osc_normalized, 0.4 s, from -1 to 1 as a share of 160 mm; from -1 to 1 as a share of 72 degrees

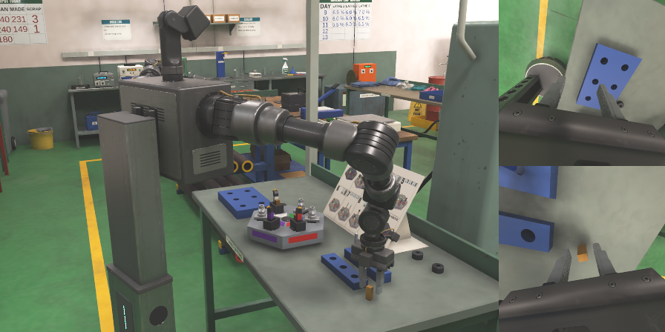R 328 -533 41, 0 0 -100, 9 -100 0, 40. L 470 400 232, 0 0 -100, 96 -27 0, 58. Base. Camera -721 -1260 751, 62 74 -27, 76 -65 -2

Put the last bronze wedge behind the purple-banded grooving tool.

[0.000, -0.001, -0.002, 0.000, 0.000, 0.000, 1.00, 0.000, 0.000, 0.000, 0.000, 0.000, 0.000, -0.05, 0.000, 0.000, 0.000]
